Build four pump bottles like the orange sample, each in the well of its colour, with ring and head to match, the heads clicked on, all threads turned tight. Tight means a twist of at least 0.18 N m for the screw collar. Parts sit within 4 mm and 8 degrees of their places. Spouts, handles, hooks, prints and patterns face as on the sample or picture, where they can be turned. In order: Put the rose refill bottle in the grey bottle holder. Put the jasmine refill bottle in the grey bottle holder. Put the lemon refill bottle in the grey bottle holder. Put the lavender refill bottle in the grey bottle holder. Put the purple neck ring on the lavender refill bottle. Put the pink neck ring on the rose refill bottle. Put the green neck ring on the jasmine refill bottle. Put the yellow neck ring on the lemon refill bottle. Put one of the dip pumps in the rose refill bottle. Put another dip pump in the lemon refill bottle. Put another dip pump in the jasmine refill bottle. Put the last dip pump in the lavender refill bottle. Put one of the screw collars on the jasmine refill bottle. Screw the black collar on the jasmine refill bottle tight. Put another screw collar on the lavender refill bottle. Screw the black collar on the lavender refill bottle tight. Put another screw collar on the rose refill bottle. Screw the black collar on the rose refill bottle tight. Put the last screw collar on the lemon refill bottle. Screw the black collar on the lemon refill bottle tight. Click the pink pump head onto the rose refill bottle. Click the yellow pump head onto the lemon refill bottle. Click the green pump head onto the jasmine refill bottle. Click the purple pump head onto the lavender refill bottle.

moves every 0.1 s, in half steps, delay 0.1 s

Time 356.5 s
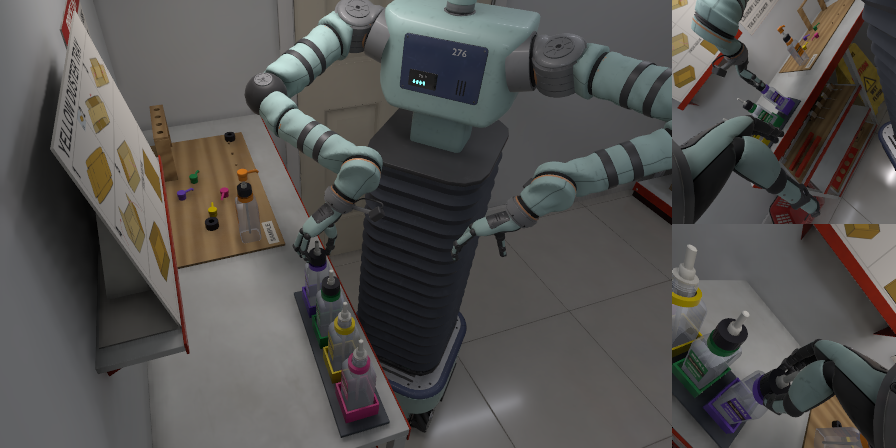C541 R494678431500600500408500461030t513518604i518561605m504560605e466620495 L577675429500600500600500503081t513510603i518411604m503410605e665596434

Rt502514497i500490498m500496499
Rt501507499i500495499m500498500
Rt500499500i499500500m500501500
R498498504500498500500t500498500i499501500m500502500
R498498504500494500500t500497500i500502500m500503500
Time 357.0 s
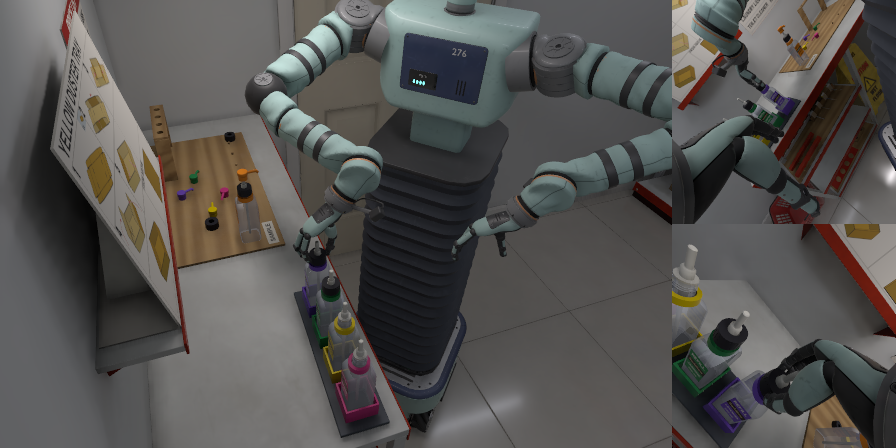C541 R495678431500600501408500460029t513518605i518561605m504559605e466620495 L578675429500600500600500504081t513510603i518411604m503410605e665596434

R498496504498480501500t500497500i500503500m500503500
R500496503498460501500t500497500i500503500m500503500
R500498503500440500500t500496500i500503500m500503500
R498498504502420499500e454496548
